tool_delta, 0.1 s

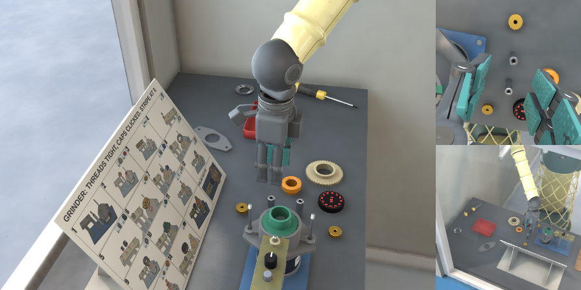R 82 611 682, 0 100 0, 35 0 94, 51. Base. Camera 760, -3 63 78, 100 5 0

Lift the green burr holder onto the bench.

R489471471500500505500 B500500500
